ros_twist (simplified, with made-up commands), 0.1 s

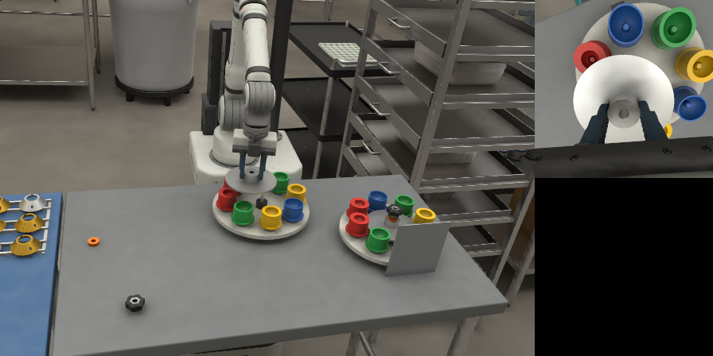R 402 -18 141, 0 0 -100, 21 98 0, 39. Base. Camera 1642 -316 912, -82 23 -52, 21 97 10

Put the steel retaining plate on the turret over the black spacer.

twist: {linear: {x: -0.018, y: 0.081, z: -0.042}, angular: {x: 0.00, y: 0.00, z: 0.00}}
gripper: {position: 0.030}
cmd_vel: {linear: {x: 0.000, y: 0.000}, angular: {z: 0.00}}
